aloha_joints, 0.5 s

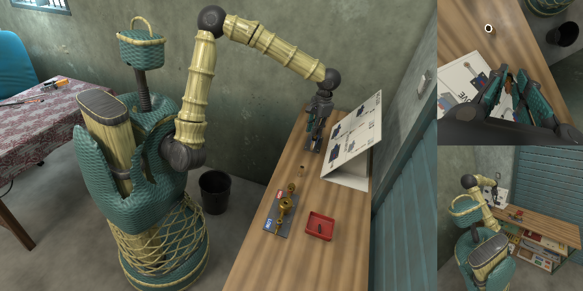R joints 156 -11 -56 112 29 -66 145, 509 -548 175, 0 1 -100, 50 87 1, 19. Torso joints 415. Base. Camera -456 -903 856, 56 53 -63, 69 -72 0
[2.720, -0.196, -0.971, 1.952, 0.506, -1.152, 2.533, 0.17, 0.415, 0.000, 0.000, 0.000]

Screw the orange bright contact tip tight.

[2.939, 0.026, -0.734, 1.930, 0.145, -1.046, 1.681, 0.17, 0.416, 0.000, 0.000, 0.000]
